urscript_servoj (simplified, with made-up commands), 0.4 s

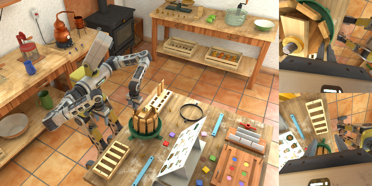R joints 126 66 -93 113 -63 112 141, 341 -292 352, 0 0 -100, -100 0 0, 58. L joints 113 16 -104 101 111 -79 -10, 386 7 216, 0 0 -100, -100 1 0, 10. Torso joints 409. Base. Camera 1005 -924 1358, -39 63 -67, 86 50 -3
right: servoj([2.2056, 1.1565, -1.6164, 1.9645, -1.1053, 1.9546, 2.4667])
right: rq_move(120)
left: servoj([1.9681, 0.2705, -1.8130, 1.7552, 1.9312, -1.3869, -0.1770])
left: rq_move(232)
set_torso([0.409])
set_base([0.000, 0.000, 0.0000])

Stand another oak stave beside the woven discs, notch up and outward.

left: servoj([1.9687, 0.2698, -1.8122, 1.7590, 1.9313, -1.3861, -0.1725])
left: rq_move(197)
set_base([0.000, 0.000, -0.0004])
